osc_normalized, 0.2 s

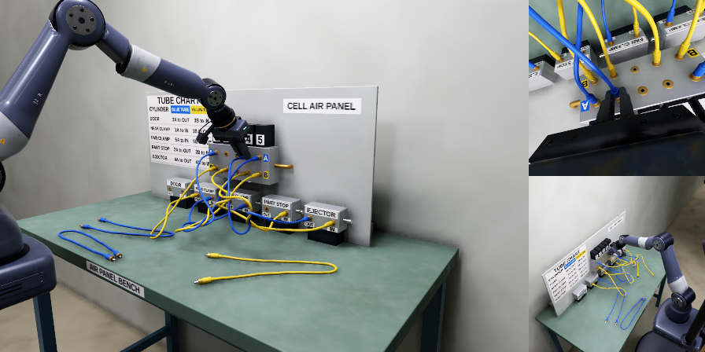R 699 -141 227, 61 2 -79, -2 100 1, 12. Base. Camera -158 -898 390, 77 61 -20, 62 -78 -1

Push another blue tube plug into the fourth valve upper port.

[0.002, 0.000, -0.001, 0.000, 0.000, 0.000, 1.00, 0.000, 0.000, 0.000]
